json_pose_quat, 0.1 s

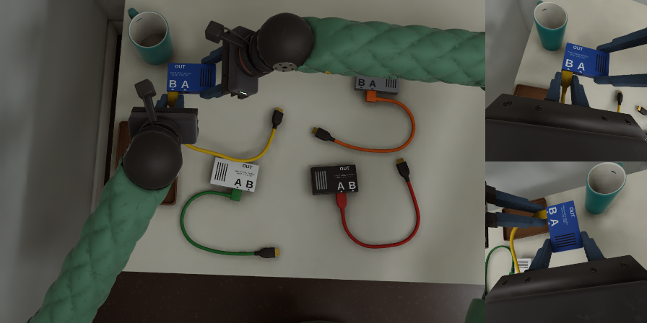R 753 -421 120, 50 38 -78, 61 -79 0, 55. L 776 -344 116, 41 -54 -73, -80 -61 0, 19. Camera 492 -200 1016, 12 -15 -98, -78 -63 0
{"right": {"position": [0.753, -0.421, 0.120], "rotation": [0.106, -0.893, -0.303, -0.314], "gripper": 0.055}, "left": {"position": [0.776, -0.344, 0.116], "rotation": [0.163, 0.834, -0.413, 0.327], "gripper": 0.019}}

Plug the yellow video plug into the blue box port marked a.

{"right": {"position": [0.753, -0.420, 0.120], "rotation": [0.107, -0.894, -0.301, -0.315], "gripper": 0.045}, "left": {"position": [0.774, -0.341, 0.117], "rotation": [0.160, 0.838, -0.408, 0.325], "gripper": 0.000}}
